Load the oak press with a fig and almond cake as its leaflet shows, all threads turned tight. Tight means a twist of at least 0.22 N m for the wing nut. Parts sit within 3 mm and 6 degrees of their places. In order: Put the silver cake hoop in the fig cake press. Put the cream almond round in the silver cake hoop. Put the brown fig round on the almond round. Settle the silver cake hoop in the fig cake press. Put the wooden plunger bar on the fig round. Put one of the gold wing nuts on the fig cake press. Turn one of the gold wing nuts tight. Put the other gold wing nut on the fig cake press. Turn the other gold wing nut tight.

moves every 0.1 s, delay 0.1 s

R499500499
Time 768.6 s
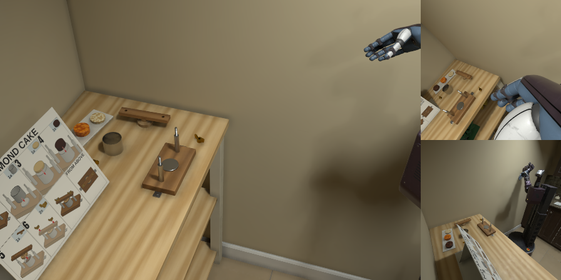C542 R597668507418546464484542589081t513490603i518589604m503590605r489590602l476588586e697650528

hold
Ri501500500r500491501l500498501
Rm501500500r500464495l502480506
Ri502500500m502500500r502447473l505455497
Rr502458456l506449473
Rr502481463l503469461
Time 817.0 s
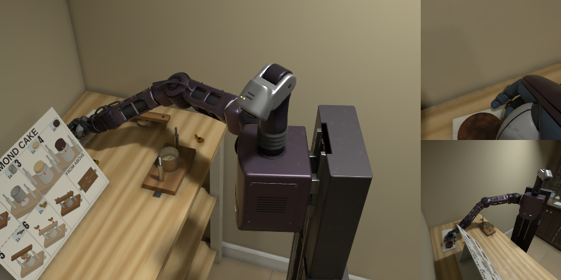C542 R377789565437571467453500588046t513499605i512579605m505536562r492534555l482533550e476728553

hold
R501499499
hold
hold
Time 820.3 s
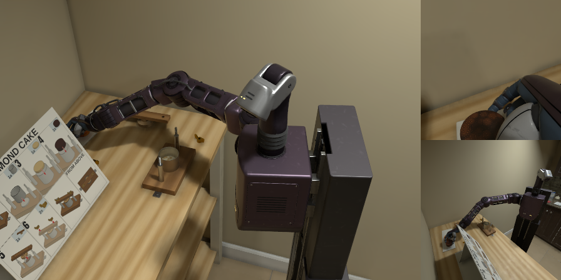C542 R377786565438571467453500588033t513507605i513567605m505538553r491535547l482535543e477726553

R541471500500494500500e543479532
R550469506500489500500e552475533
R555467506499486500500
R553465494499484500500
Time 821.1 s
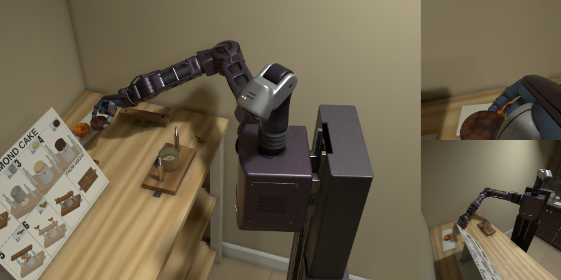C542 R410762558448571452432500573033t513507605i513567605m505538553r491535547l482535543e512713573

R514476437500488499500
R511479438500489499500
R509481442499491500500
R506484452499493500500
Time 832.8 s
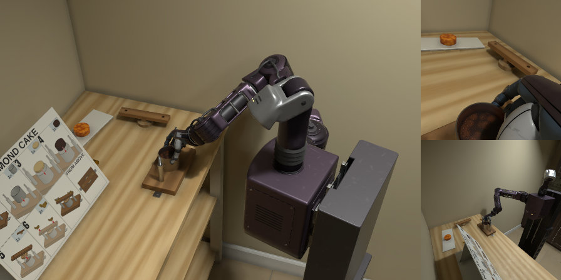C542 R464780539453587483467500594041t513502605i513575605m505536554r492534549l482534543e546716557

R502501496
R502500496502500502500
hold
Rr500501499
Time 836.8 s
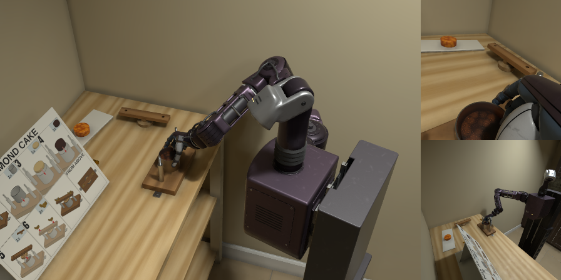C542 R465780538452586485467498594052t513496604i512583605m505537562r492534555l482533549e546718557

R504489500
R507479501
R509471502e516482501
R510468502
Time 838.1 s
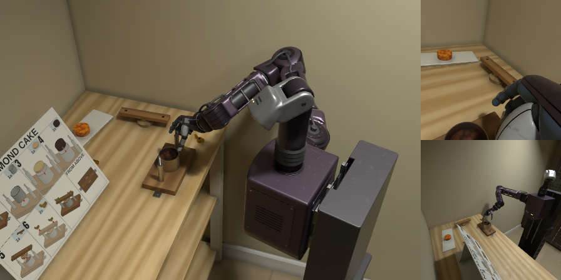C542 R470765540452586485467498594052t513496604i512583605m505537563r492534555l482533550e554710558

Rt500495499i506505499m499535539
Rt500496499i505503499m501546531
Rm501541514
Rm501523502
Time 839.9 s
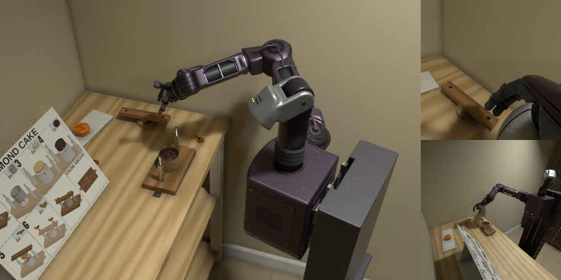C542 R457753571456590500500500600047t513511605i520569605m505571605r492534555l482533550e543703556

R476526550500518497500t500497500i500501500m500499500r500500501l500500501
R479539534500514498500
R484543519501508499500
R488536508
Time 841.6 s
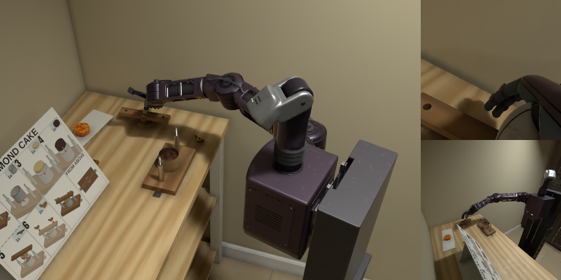C542 R441783598461591510526500597047t513510605i520569605m505569605r492534555l482533550e513723544

R495514500
R497508500
hold
hold
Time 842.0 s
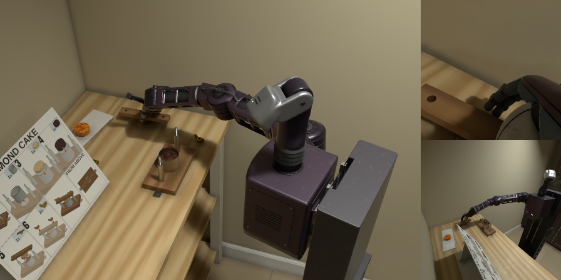C542 R439788599461591510526500596047t513510605i520569605m505569605r492534555l482533550e508729540

hold
hold
hold
R501498498
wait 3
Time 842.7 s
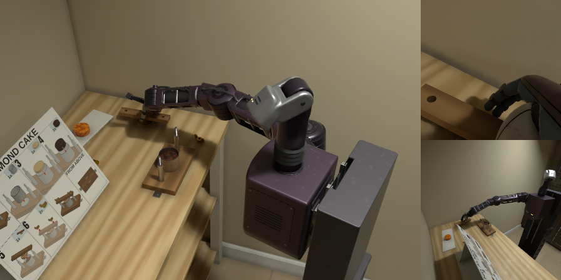C542 R439788598461591511526500596047t513510605i520569605m505569605r492534555l482533550e508729540

Rt500505500i500495500m500495500
hold
Rt500505500i500495500m500495500
Rt500504500i500495500m500495500
Rt500504500i500495500m500495500
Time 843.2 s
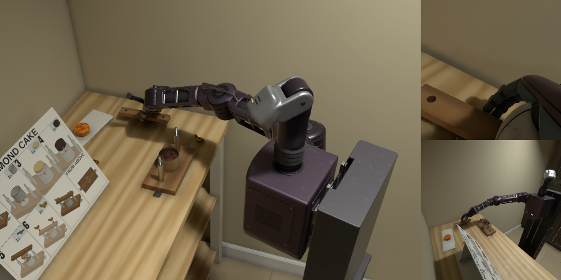C542 R439788598461591511526500596037t513514605i520564605m505564605r492534555l482533550e508729540

Rt500504500i500495500m500495500
Rt500504500i500495500m500495500
Rt500501500i500499500m500499500
Rt500512497i499495498m500495498r500500499l500500499
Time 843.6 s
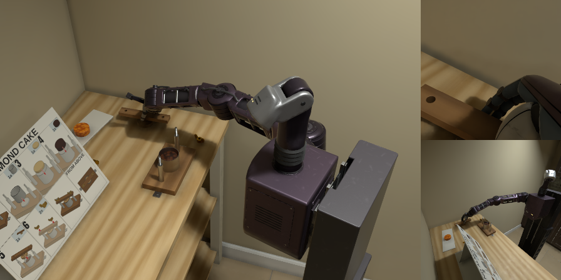C542 R439788598461591511526500596030t513517605i520559606m505559606r492534555l482533550e508729540

Rt502524493i499490497m500490496r500500497l501500498
Rt503530489i498486496m500486494
Rl501500498
Rt503529489i498484495m499485494r500500498l501500498
Rr500500498
Rr500500498l500500498
hold
R501493499r500500498l500500498
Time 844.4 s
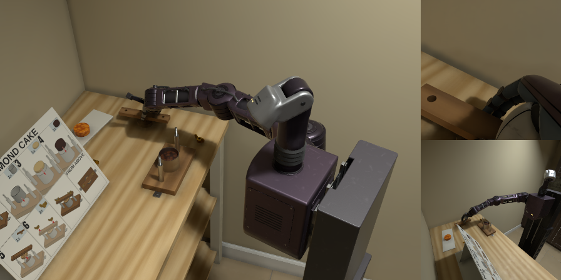C542 R439788598461591511526500596026t513520604i520558605m505558605r492534551l483533546e508729540

R501483499
R502470496500497500500e513474513
R505460488500492500500r500501498l500501499
R510456480500485500500
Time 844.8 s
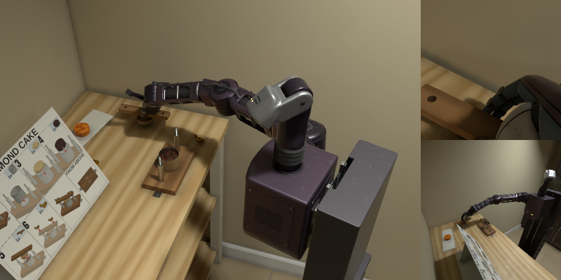C542 R439783598461591510525500597026t513520604i519558605m505558605r492534549l482533544e510725542

R515458471500477500500
R518462465500472500500
R519464462500470500500r499501499l500501499
R517466461500470500500
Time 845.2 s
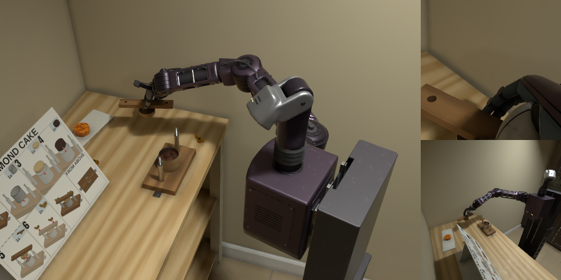C542 R444767589459591500500500600026t513520604i520558605m505558605r492534548l482534544e527711552

R517469462500470500500e542484509
R517473462500470500500e538487506
R517476462500470500500e534491504
R516480462499470500500e531493502
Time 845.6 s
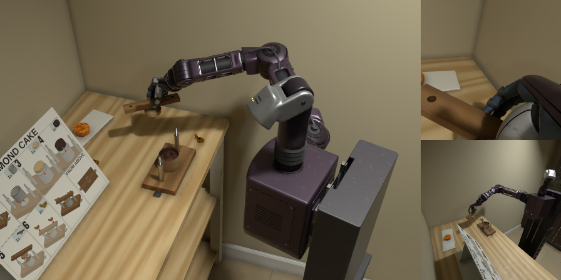C542 R451756574462591485461499592026t513520604i519558605m505558605r491535547l482535543e544705556

R516482462499469500500e527495501
R516484462500470500500e524499501
R516486462500470500500e521502501
R516489462500470500500e517501500
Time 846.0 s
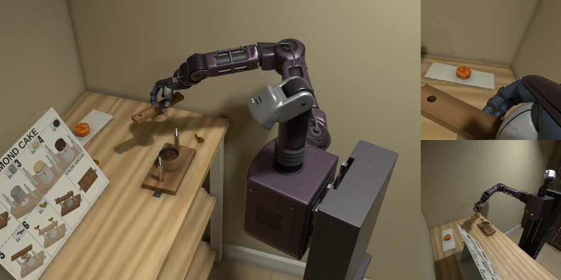C542 R458749560471591472429500571026t513520604i519558605m505558605r491535547l482535543e555703557

R515491464500471500500e513503500
R513492469500475500500e509503500
R510494476500481499500
R506496484499488500500
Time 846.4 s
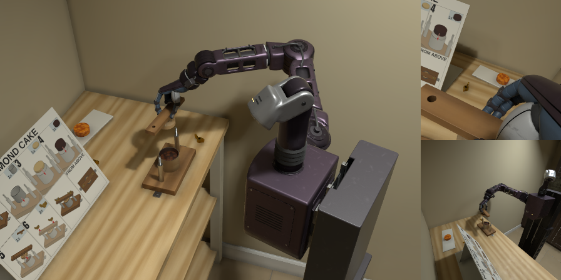C542 R464745546483592463409499540026t513520604i519558605m505558605r491535547l482535543e560704557

hold
hold
hold
hold
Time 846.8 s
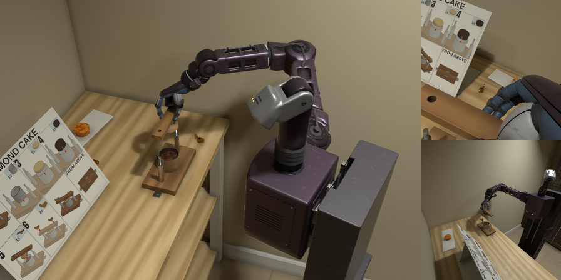C542 R466744543487591461405500531026t513520604i519558605m505558605r491535547l482535543e561704557

R500499498
hold
R500504497
R499514495
R498525493
R497532491500499500500
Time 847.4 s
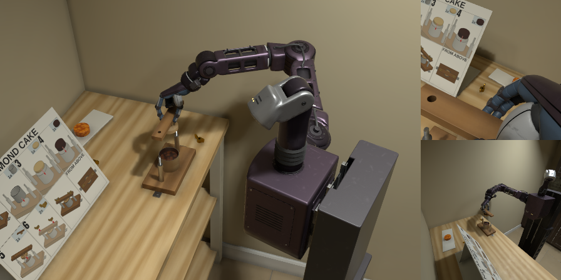C542 R466747542487591461405500531026t513520604i519558605m505558605r491535547l482535543e560705557

R497532491
R498528493
R499522496
R500516498
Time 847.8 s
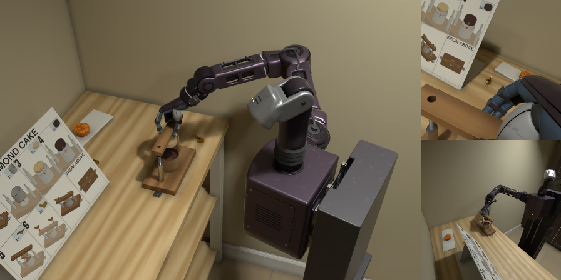C542 R464758539488591461405500530026t513520604i519558605m505558605r491535547l482535543e558709558

R500513498
R500512498e498501500
R500513499
R500514499
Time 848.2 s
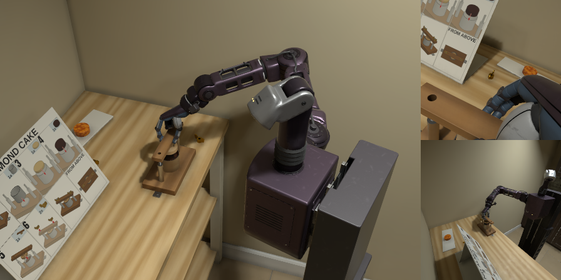C542 R464765539488591461405500530026t513520604i519558605m505558605r491535547l482535543e557711558

R501515499
R501514499
R500510499
Rt502528490i499485496r500501500
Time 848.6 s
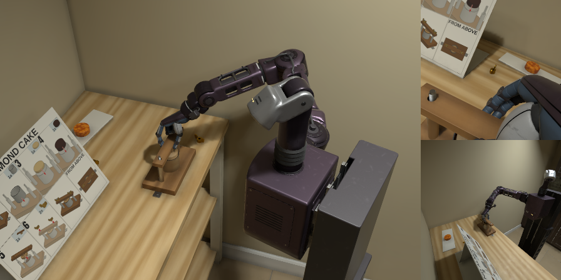C542 R464770539488591461405500530026t513520604i519558605m505558605r491535547l482535543e556712558

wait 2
Rt501522493i499488497m499488496
Rt500508498i499496499m500496499
Rt500499500i500501500m500501500
Rt500497500i500503500m500503500
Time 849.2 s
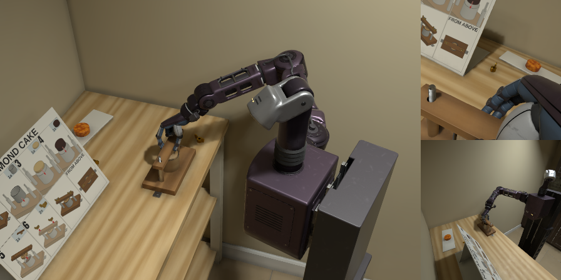C542 R464772539488591461405500530028t513519604i520559605m505559605r491536547l482535543e556713558

Rt500496500i500505500m500505500
Rt500491500i500510500m500510500r500498502l500500502
Rt500493500i500506500m500506500r500497503l500499503
Rt500497500r500500504l501498505
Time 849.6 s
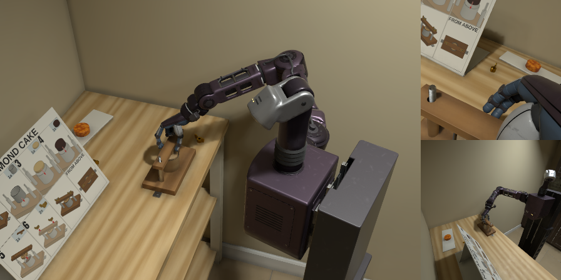C542 R464772539488591461405500530043t513512605i520567606m505567606r492535548l482535544e556713558

Rr500500503l500499503
Rr500500502l500500503
Rr500500502
Rr500500502
hold
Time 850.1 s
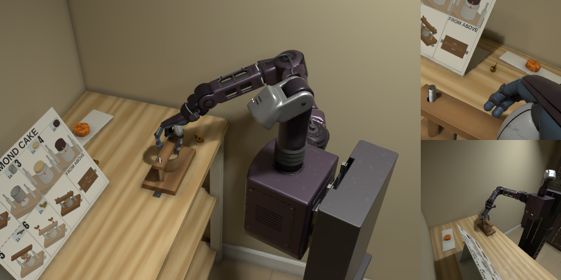C542 R464772539488591461405500530045t513511604i520568605m505568605r492534553l482534549e556713558

Rr500500502l501500501
hold
R500500499
Rr500500501l500499501
R500501499
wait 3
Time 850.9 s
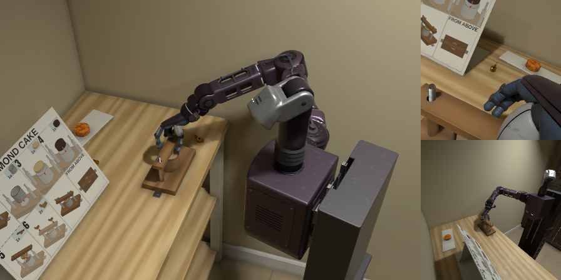C542 R464772539488591461405500530045t513511604i520568605m505568605r492534555l482533550e556713558

R500491500
R501481502
R502470504
R502465505
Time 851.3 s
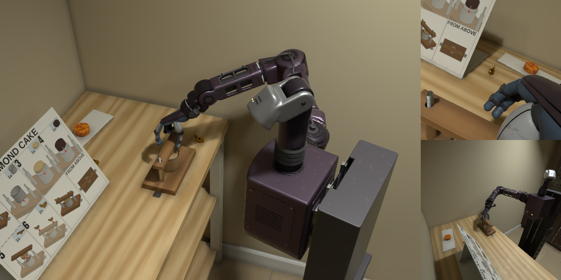C542 R465768540488591461405500530045t513511604i520568605m505568605r492534555l482533550e557712558

R502466504
R501472503
R501484501
R500492500
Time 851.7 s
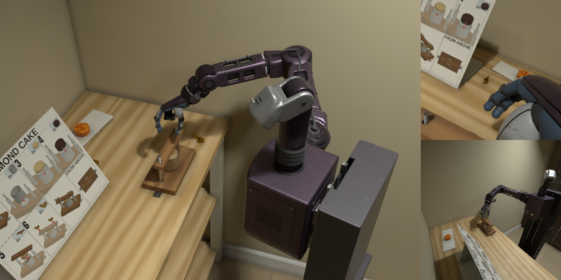C542 R465756542488591461405500530045t513511604i520568605m505568605r492534555l482533550e559709558

hold
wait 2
Ri500501500m500499500
Rt499495501i498506501m499490496
R500500499t500488501i496514501m499475482
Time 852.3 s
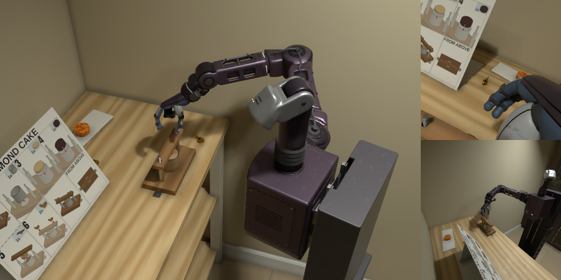C542 R465755542488591461405500530045t513510604i520568605m505567605r492534555l482533550e560708558

Rt500482499i495517499m500472466
Rt500484498i494513497m501481464
Rm501493479
hold
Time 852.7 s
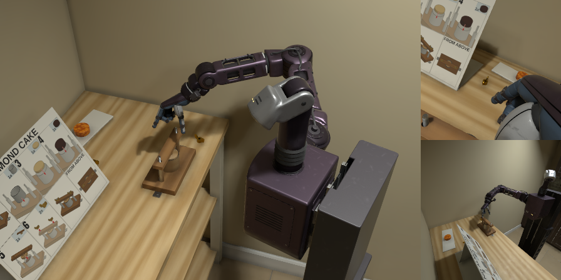C542 R465755542488591461405500530058t513492604i514586605m505537568r492534555l482533550e560708558

Rm500500496
Ri500503499
R505499499502498500500t500511501i500488500e504496499
R513499501504496500500t500516501i500488501
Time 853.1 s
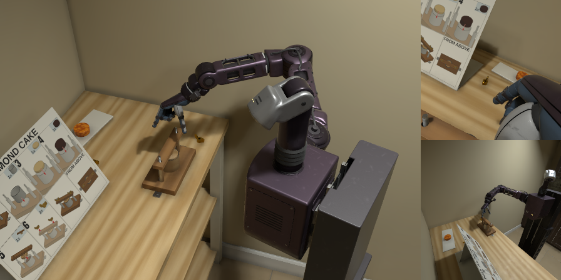C542 R465755542488591461405500530060t512490603i513587605m505537563r492534555l482533550e560708558

R525498502506492499500t500514501i500488500
R536497504508489498500t500511500i500489500
R540497504509487498500t500513500i500488500
R535497503507488498500t500512500i500489500
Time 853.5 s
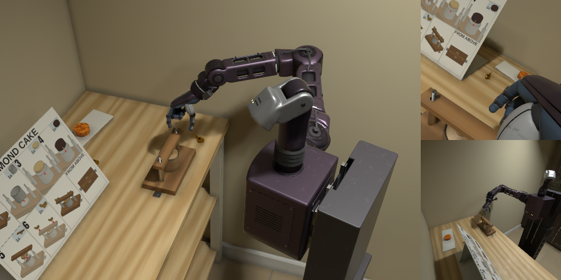C542 R476755544493594468402499519033t512508605i513569605m505536562r492534555l482533550e567708557

R524498502505492498500t501507499i501494499l500500499
R511499500503496499500t500500499i500497500
Rt500499500i500498500
Rt500511498i501488497m500500499r500500499
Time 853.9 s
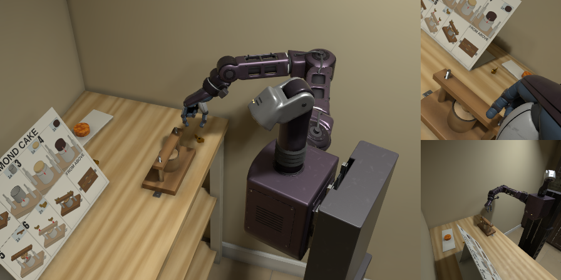C542 R484754545497596474400499509021t513516604i513561605m505536562r492534555l482533550e575710556

Rt500503500i499500500m500500501r500499500
Rt500507499i500494499m500500499r500500499 B500500501
Rt500496501i499506501m500500501r500500501l501500501 B501498508
Ri500504501 B503495521
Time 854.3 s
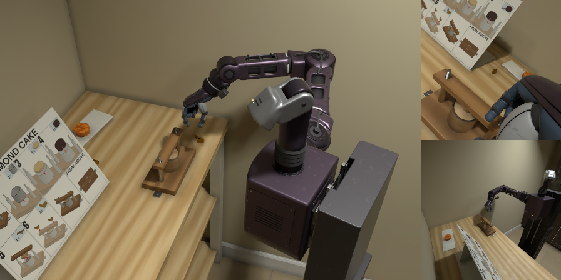C542 R484754545497596474400499509012t513522603i513555604m505536562r492534555l482533550e575710556

B506492536
B508489550
B509487562
B511485571
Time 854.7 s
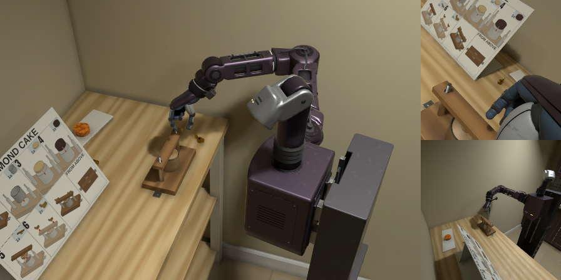C542 R472754542500596474400499498018t513518604i513560606m505536563r492534556l483533550e564710561

B512485576
R499500499 B512484576
B511485575
B511485571
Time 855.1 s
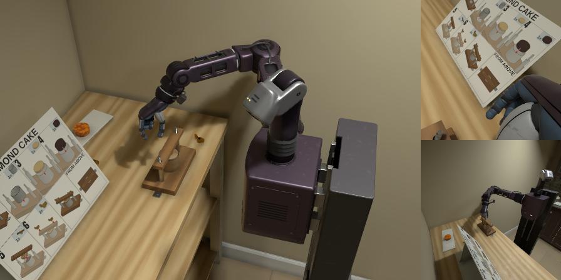C542 R451754531506596474403499477018t513518604i513560606m505536563r492534556l483533550e538710569

B510487562
B508489550
B505492536
R501499498500500500500 B503496521
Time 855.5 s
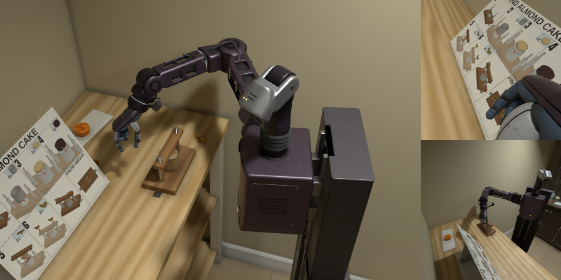C542 R436755520510596475408500461018t513518604i513560606m505536563r492534556l483533550e513710571

hold
hold
hold
hold
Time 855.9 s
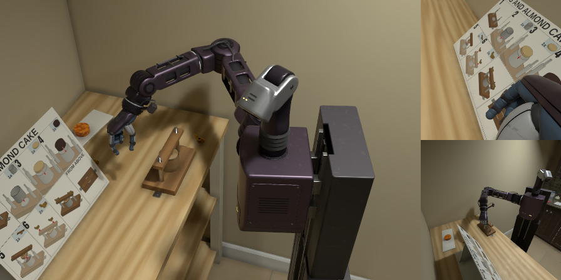C542 R434754517511596476409500459018t513518604i513560606m505536563r492534556l483533550e508710571

hold
hold
hold
R496505506501498501500
R491512516503495502500
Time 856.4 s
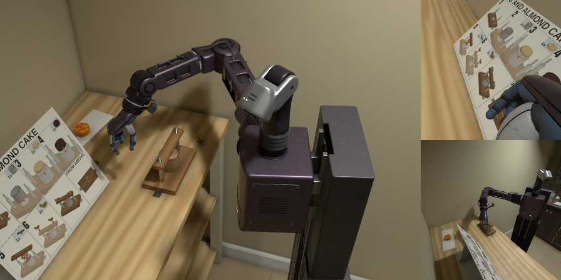C542 R434754517511596475409500459018t513518604i513560606m505536563r492534556l483533550e508710571

R484521528505491503500
R479526536507489505500
R475531543508487506500
R473533547509486506500
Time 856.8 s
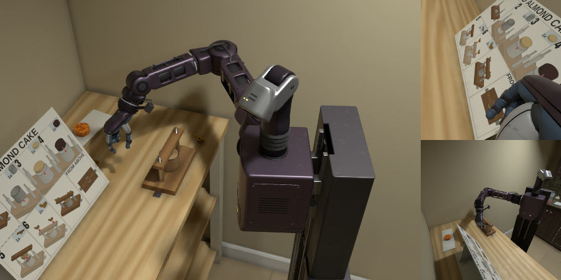C542 R429761527509598482413499450018t513518604i513560606m505536563r492534556l483533550e506712571

R472535548509485506500
R472534545509485506500
R469532533508487506500
R467528518507490505500
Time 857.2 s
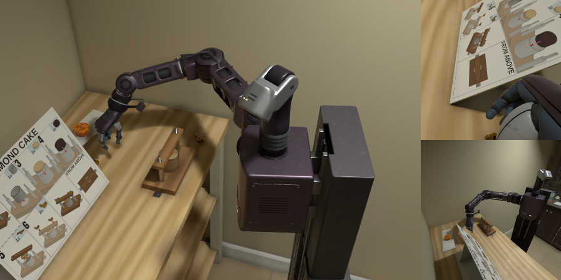C542 R418775546504600493425499434018t513518604i513560606m505536563r492534556l483533550e496717567

R471520501505494503500e467512479
R479510491e478506484
R490503491e489501492
R497500495e497501497
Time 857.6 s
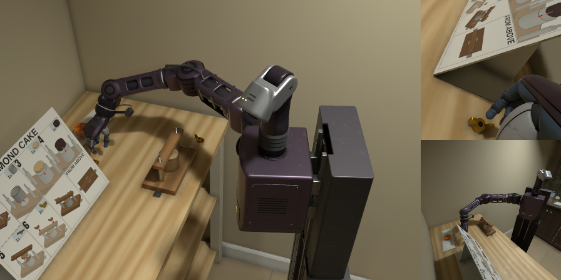C542 R406783549500600500431500427018t513518604i513560606m505536563r492534556l483533550e484723559

Re499498499
hold
hold
hold
